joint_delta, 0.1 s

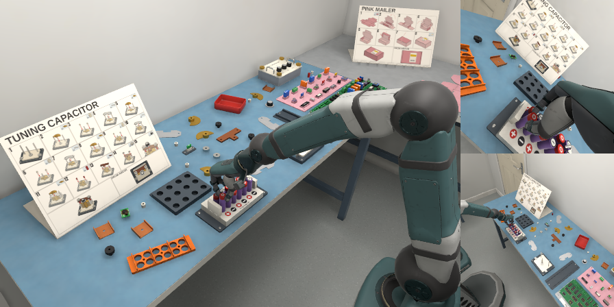R joints 8 14 119 10 0, 572 -54 86, 0 0 -100, 99 -14 0, 9, tips 15 29 124, 16 61 126, 7 45 63. Torso joints 564. Base. Camera 183 582 797, 40 -69 -60, -85 -52 3

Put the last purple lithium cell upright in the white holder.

R501500500500500517t500485500i500518500m500498503
